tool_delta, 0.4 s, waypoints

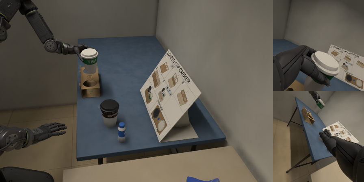R -317 673 596, 11 98 17, 52 -21 83, 25, tips 47 87 63, 23 120 81, 4 129 85, -15 122 81, -33 101 74. L -234 556 1110, 77 39 -50, -61 21 -77, 79, tips 12 8 104, 17 -89 104, 2 -77 106, -10 -78 102, -23 -79 90. Base. Camera 1550, 2 57 82, 100 -4 0

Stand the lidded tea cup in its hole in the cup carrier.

R500501500500500500501r500500500l499501498 L422524522498506496485t503464502i500517504m500514499r500500500l500500500 B500500500
